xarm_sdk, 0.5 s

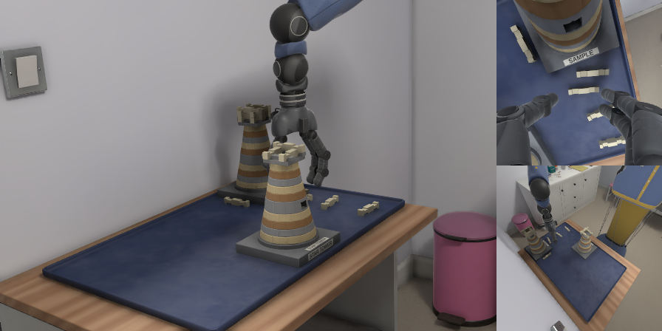R 755 -285 66, -1 0 -100, -44 -90 0, 73, tips 0 -49 176, 15 47 178, -15 47 178. Base. Camera -23 945 515, 58 -77 -27, -81 -58 -7
arm.set_servo_cartesian([755.2, -284.6, 66.1, 179.9, 0.6, -26.1])
arm.set_gripper_position(409)
arm.move_thumb(0.0, -48.7, 176.3)
arm.move_index(15.2, 47.3, 178.2)
arm.move_middle(-15.2, 47.1, 178.1)
base.move(0.0, 0.0, 0.0)

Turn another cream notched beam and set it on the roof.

arm.set_servo_cartesian([755.5, -286.1, 63.8, 179.9, 0.0, -26.1])
arm.set_gripper_position(412)
arm.move_thumb(0.0, -49.0, 176.3)
arm.move_index(15.2, 47.7, 178.3)
arm.move_middle(-15.2, 47.5, 178.1)
